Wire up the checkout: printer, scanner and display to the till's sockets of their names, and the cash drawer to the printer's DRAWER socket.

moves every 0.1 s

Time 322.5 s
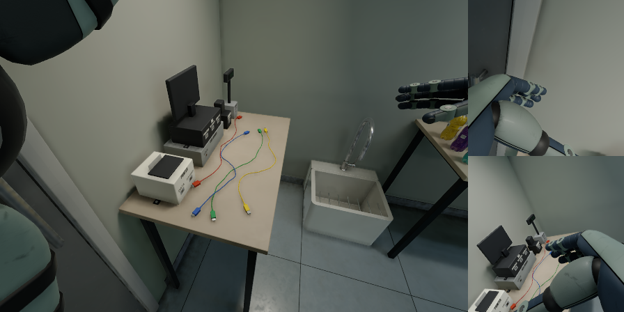C538 R565530315410532531534504594080t513490603i518589604m503590605r489590602e617547216 L439502352490546588595477523081t513510603i518411604m503411605r489410602e464509264 E519538

R498499499 L498500499
E490505
E465518
E431535
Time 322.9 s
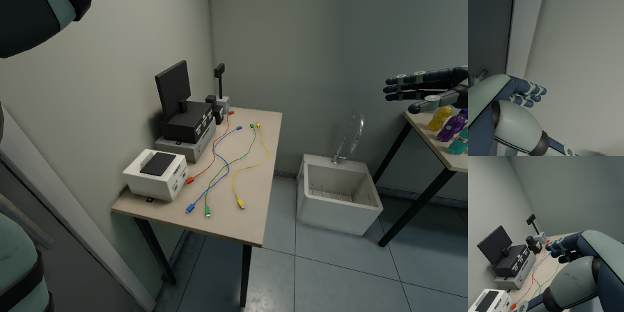C540 R558529320408532524527504596080t513490603i518589604m503590605r489590602e617546225 L430501347484546587593477529081t513510603i518411604m503411605r489410602e462508262 E515540

E402549
E388556
E394554
E420541
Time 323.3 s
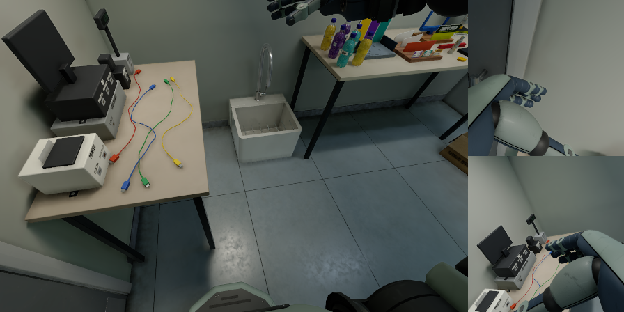C553 R513524338407532483483504598080t513490603i518589604m503590605r489590602e607541278 L385496309448546572571477566081t513510603i518411604m503411605r489410602e450503245 E489553

hold
hold
hold
hold
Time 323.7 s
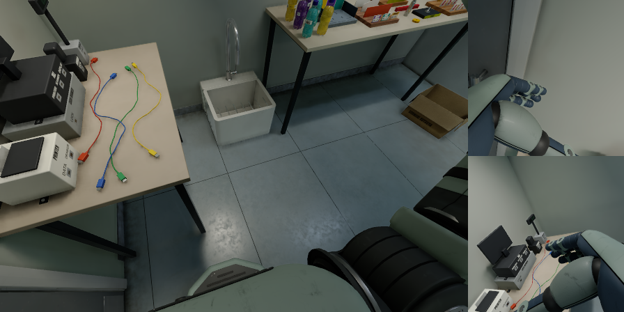C557 R501523340409532472472504596080t513490603i518589604m503590605r489590602e601540290 L377495296440546565563477574081t513510603i518411604m503411605r489410602e449502240 E483556

hold
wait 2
B500499501
B502497504
B504492508
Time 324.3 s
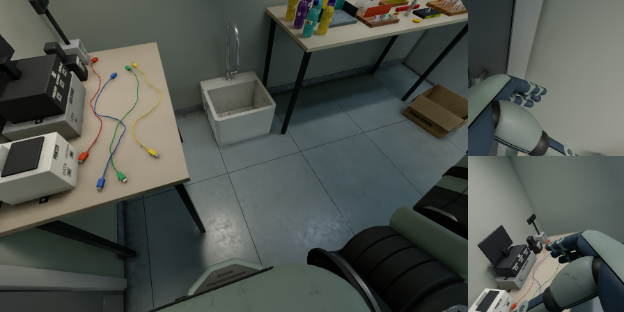C556 R501523340409532472472504596080t513490603i518589604m503590605r489590602e601540290 L377495296440546566563477574081t513510603i518411604m503411605r489410602e449502241 E483556

B506488512
B508483517
B511479522
B514474526
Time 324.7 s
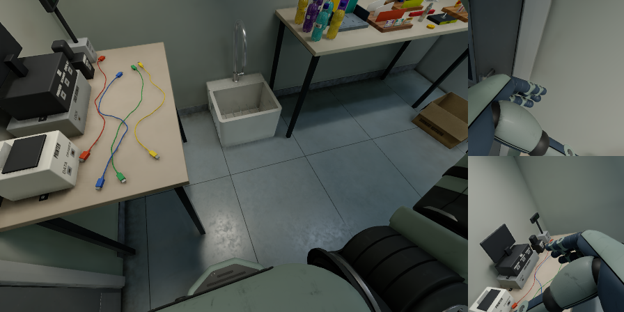C556 R501523340409532472472504596080t513490603i518589604m503590605r489590602e601540289 L377495296440546566563477574081t513510603i518411604m503411605r489410602e448502240 E483556

B516471530
B518467534
B519464538
B521460542
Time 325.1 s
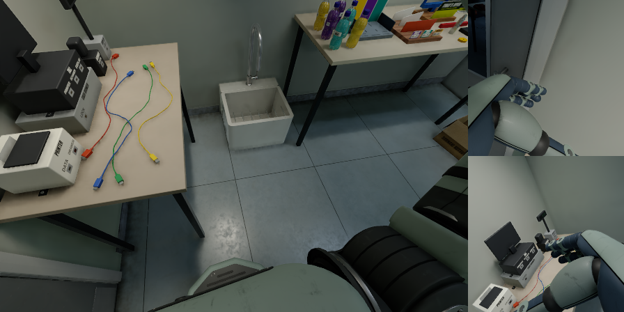C556 R501523340409532472472504596080t513490603i518589604m503590605r489590602e600540288 L377495296440547565563477574081t513510603i518411604m503411605r489410602e447502240 E483556

B524456546
B526453549
B528450552
B529448555
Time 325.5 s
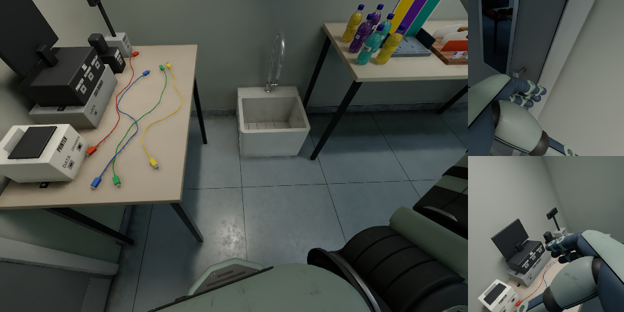C556 R501523340409532472472504596080t513490603i518589604m503590605r489590602e600540287 L377495297440546566563477574081t513510603i518411604m503411605r489410602e447502240 E483556

B531445558
B533443561
B534440563
B535438565
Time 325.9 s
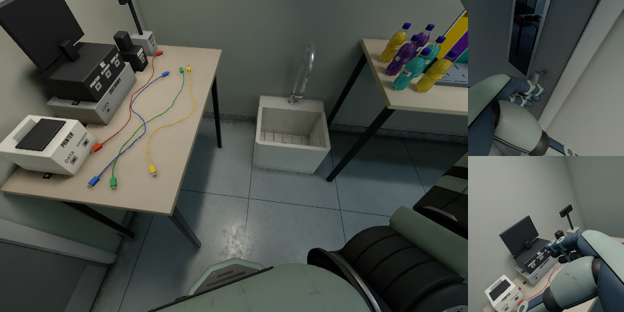C556 R501523340409532472472504596080t513490603i518589604m503590605r489590602e601540291 L377495296440546566563477574081t513510603i518411604m503411605r489410602e449502241 E483556

R500500500 B536437567
B537436568
B538435570
B538434571
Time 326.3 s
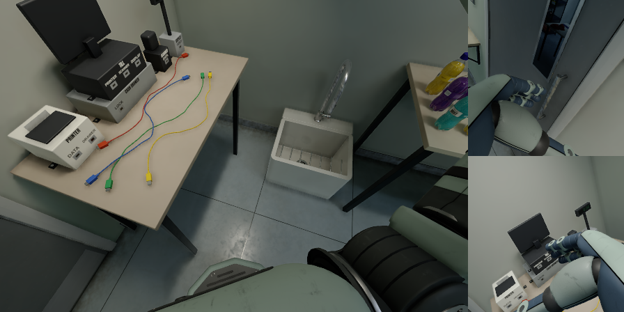C556 R501523340409532472472504596080t513490603i518589604m503590605r489590602e600540286 L377495296440546566563477574081t513510603i518411604m503411605r489410602e446502240 E483556

B539433571
B539432571
B539432571
B538433571
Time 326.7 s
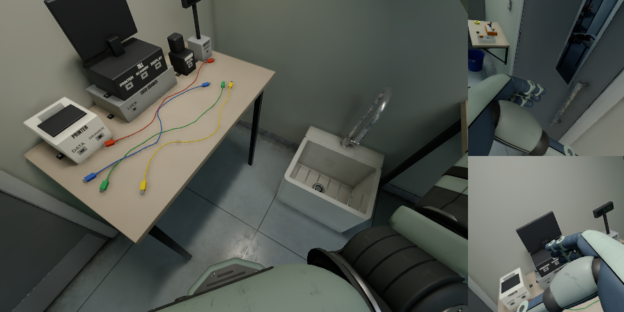C556 R501523340409532472472504596080t513490603i518589604m503590605r489590602e599540285 L377495296440546566563477574081t513510603i518411604m503411605r489410602e446502239 E483556

B538434571
B538435570
B538435569
B536437567
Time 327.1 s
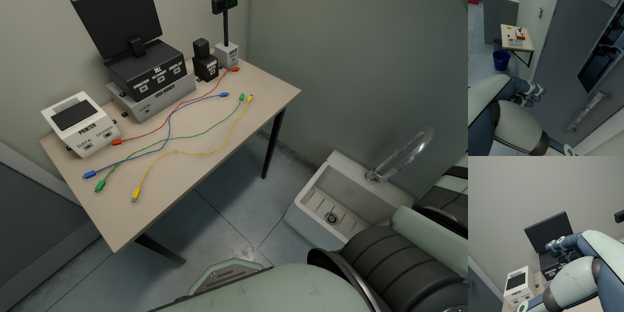C556 R500523340409532472472504596080t513490603i518589604m503590605r489590602e600540286 L377495296440546566563477574081t513510603i518411604m503411605r489410602e446502239 E483556

B535438565
B534440563
B533442561
B531445559
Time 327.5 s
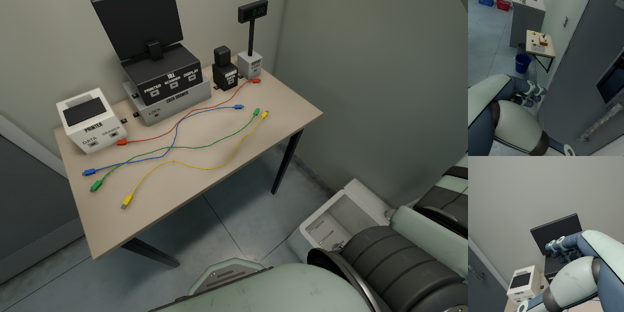C556 R501523340409532472472504596080t513490603i518589604m503590605r489590602e600540291 L377495296440546565563477574081t513510603i518411604m503411605r489410602e448502240 E483556

B530447556
B528450553
B526453549
B524456546
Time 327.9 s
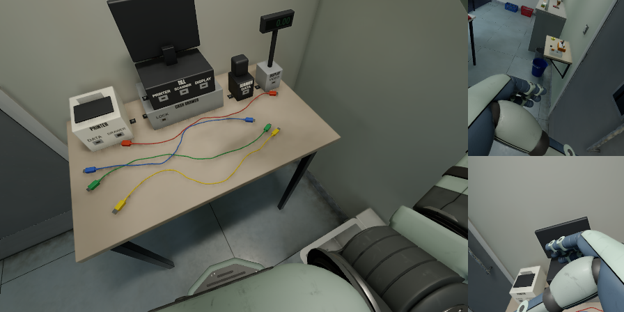C557 R500523340409532472472504596080t513490603i518589604m503590605r489590602e600540287 L377495296440547565563477574081t513510603i518411604m503411605r489410602e447502239 E483556

B522459542
B520463539
L499500498 B518467535
B516470531
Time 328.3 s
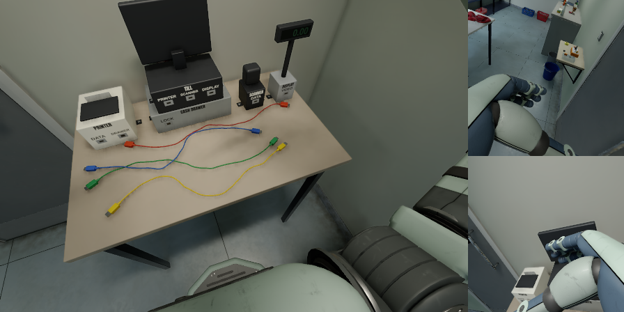C557 R500523340409532472472504596080t513490603i518589604m503590605r489590602e600540288 L377495296440546565563477574081t513510603i518411604m503411605r489410602e447502239 E483556

B513474527
B511478523
B509483518
B507487513
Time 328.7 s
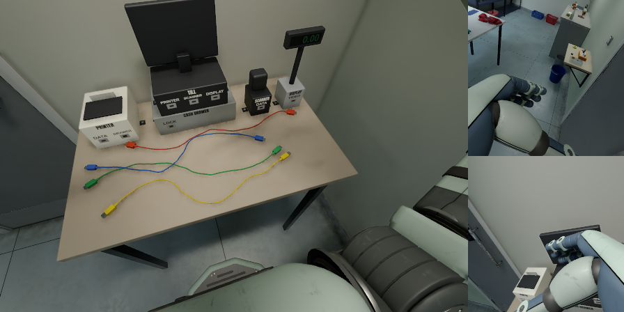C557 R501523340409532472472504596080t513490603i518589604m503590605r489590602e600540289 L377494296440546565563477574081t513510603i518411604m503411605r489410602e448502240 E483556

B504492508
B502496504
hold
hold
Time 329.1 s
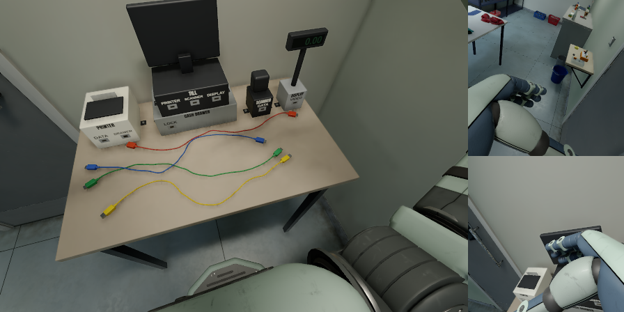C557 R501523340409532472472504596080t513490603i518589604m503590605r489590602e601540290 L377495296440546565563477574081t513510603i518411604m503411605r489410602e448502240 E483556

hold
hold
hold
R499496499 L499497499e499498501
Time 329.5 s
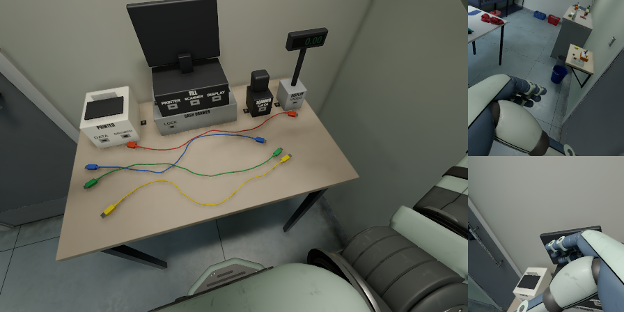C557 R501523340409532472472504596080t513490603i518589604m503590605r489590602e601540290 L377495296440546565563477574081t513510603i518411604m503411605r489410602e449502240 E483556

R499489498e499490501 L499490498e499491501
R499481497e499482500 L499482497e500483502
R499475497e499477500 L499476497e500480505
R499472498e498475501 L499473498e500481508
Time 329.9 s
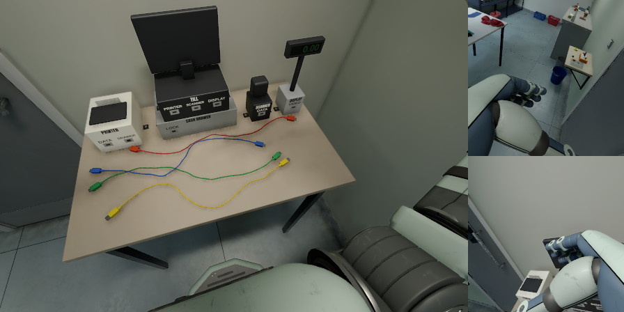C556 R501522340409532472472504596080t513490603i518589604m503590605r489590602e601540290 L377494296440546565563477574081t513510603i518411604m503411605r489410602e449503241 E483556

R499474499e498476501 L499474499e500481507
R499478499e499478501 L499477499e500480503
R499479498e500479501 L500479499e500479501
R499478498e500479501 L500479498e500479501
